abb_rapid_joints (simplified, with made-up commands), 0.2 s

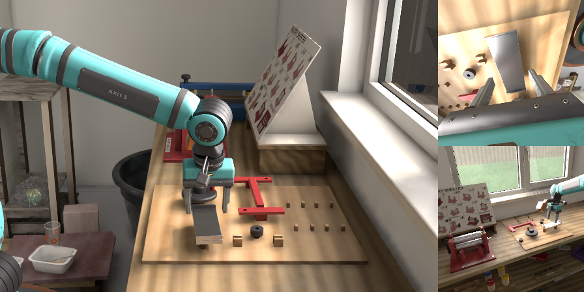R joints -14 -3 112 11 73 -105, 576 172 875, -8 16 -98, -89 -45 0, 73. Base. Camera 994 -902 1459, -32 88 -35, 94 35 2
MoveAbsJ [-14.3,-2.8,112.1,10.6,73.1,-105.5], v10, fine, tool0;
g_MoveTo 73.1;
Set_base [0.0,0.0,0.0];

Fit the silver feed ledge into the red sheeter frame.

MoveAbsJ [-14.3,-2.8,112.1,10.3,72.9,-105.5], v20, fine, tool0;
Set_base [0.0,-0.1,0.0];
